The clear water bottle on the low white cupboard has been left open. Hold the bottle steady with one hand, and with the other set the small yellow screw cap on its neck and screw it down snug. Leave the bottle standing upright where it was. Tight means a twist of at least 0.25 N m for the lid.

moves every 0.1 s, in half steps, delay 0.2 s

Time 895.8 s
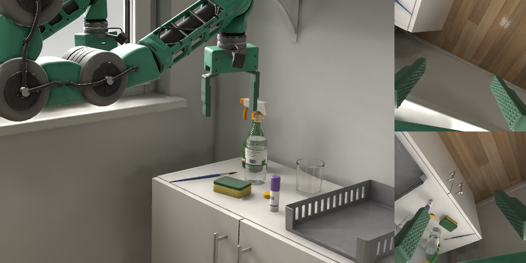C516 R520589609502600508407504463104e452558545 L436592678504600499436501423104e365565625

hold
B505500506
B516501520
B531502538
B544502552
B550503560
B550503560
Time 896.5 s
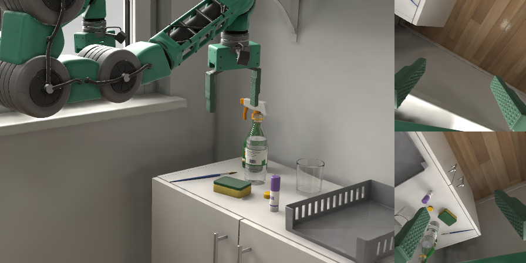C516 R523589625501600508410504456104e458558553 L434592688504600499443501418104e367565628

B544503553
B533502540
B518501522
hold
hold
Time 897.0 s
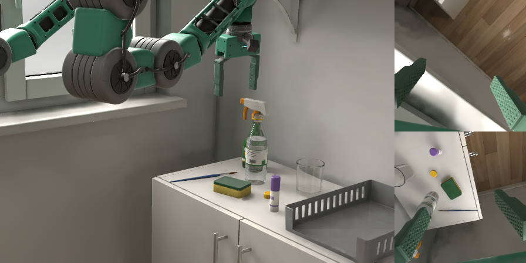C516 R527589665500600508420504440104e477558585 L428592710504600500458502409104e373565640

hold
hold
hold
hold
R500504500 L500504500
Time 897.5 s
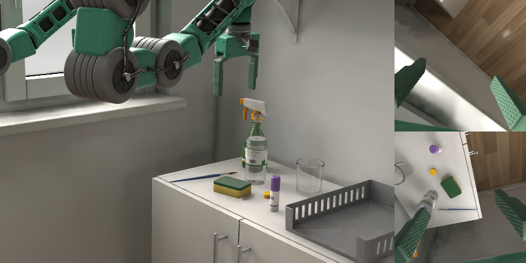C516 R526589666499600508421504439104e478558586 L427592710504600500459501409104e373565640

R500514500e500514500 L500514500e500516500
R500530500e500530500 L500530500e500530500
R500546500e500544500 L500546500e500542500
R500550500e499548499 L500552500e499548499
R500552500e499548499 L500552500e500550500
R500548500e500548500 L500548500e500548500
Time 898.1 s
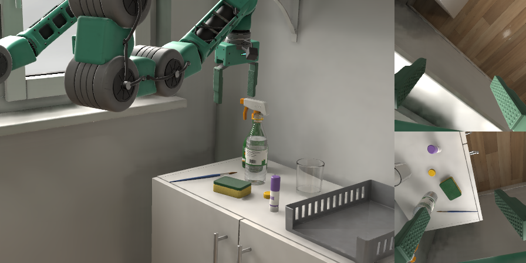C516 R526595666499600508421504439104e478564587 L428598711504600500459501409104e373570640

R500544500e500546500 L500544500e500546500
R500542500e500544500 L500542500e500544500
R500544500e500544500 L500544500e500544500
R500540500e500540500 L500538500e500540500
R500526500e501532501 L500526500e501532501
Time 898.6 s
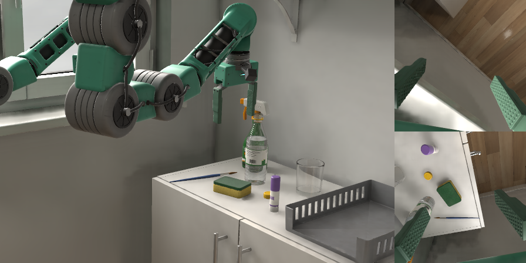C516 R526607666499600508421504439104e478576586 L427610711504600500459501409104e373583640

Re501516501 L500510500e500516503
Le501504501
hold
hold
R500502500
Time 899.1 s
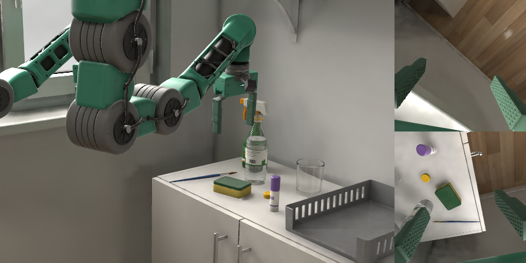C516 R526614666500600508421505439104e478583587 L427617710504600500459501409104e373590640

R506504497500498500491 L508502500501498499500
R528508487500496497500 L540504498505488491500
R555514474498492496477 L576504496510480482500e514536505
R580518465497488494500 L605504495513472477500
R590522457497484494469 L620506495514468472500
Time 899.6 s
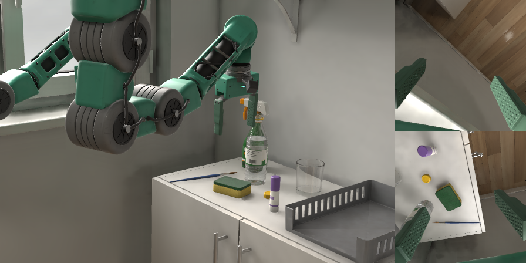C516 R528615665500600508422505438104e479583586 L431617710506600501463504407104e374592641

R593522457498484493500 L626504495514466470500
R588524459498486493478e515500495 L624504493514466467500e523532499
R575518465498488493500 L624502493511468464500
R557514473498490496500 L626504492509468463500
R530506487 L626502495507470463500
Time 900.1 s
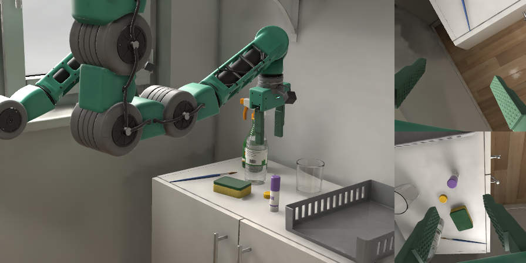C516 R551620655504600506431507428064e486583585 L461618709527595518493521402104e381603642

R510502495 L623500495507472463500
L621500494505472461500
L623500492505472459500
L623500492502474459500
L623500492501476457500
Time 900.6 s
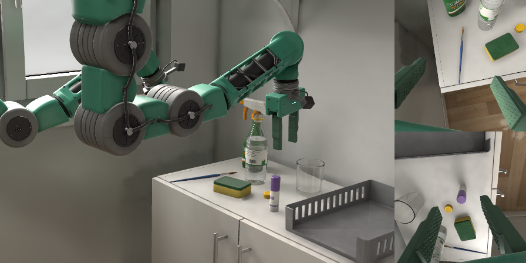C516 R559622651506600506434508425060e488583585 L491619708547582533524524406104e389608642

L621498494501478457500
L613500491499480459500
L599500492499484462500
L576498493500488470500
L542498498501494484500
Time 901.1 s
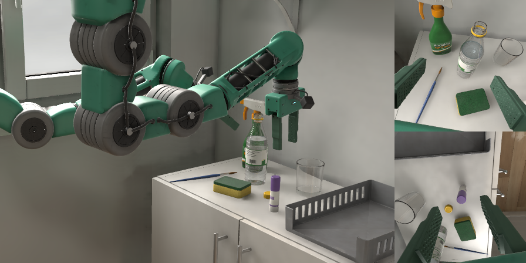C516 R559622651506600506434508425060e488583585 L523619706564561546552510415104e400608642

hold
L499502501501500499500
hold
hold
L510520509501500499500
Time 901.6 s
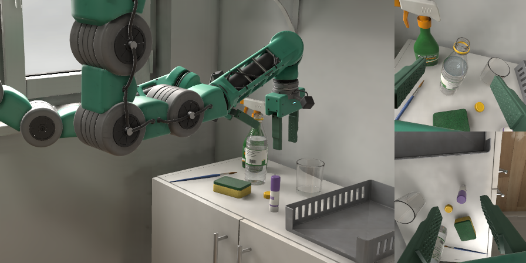C516 R559622651506600506434508425060e488583585 L536618704570550551559500419104e405607642

L521540519503500497496
L528558525503500497500
L531562528504500496493
L533570529504500496500
L534568528503500494495
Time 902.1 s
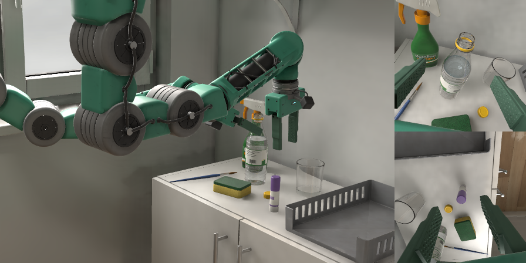C516 R559622651506600506434508425060e488583585 L540626708571548552559500419104e407606643

L534562528503500494500
L533552527
L528540523
L522528517
L512516508
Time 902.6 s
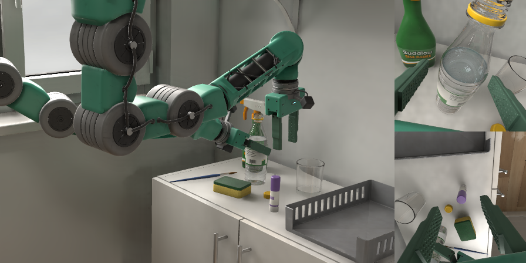C516 R559622651506600506434508425060e488583585 L549643715573544553559500419095e416601648

L503506503500500500497
hold
L500500500500500500460
L500500500500500500460
L500500500500500500460
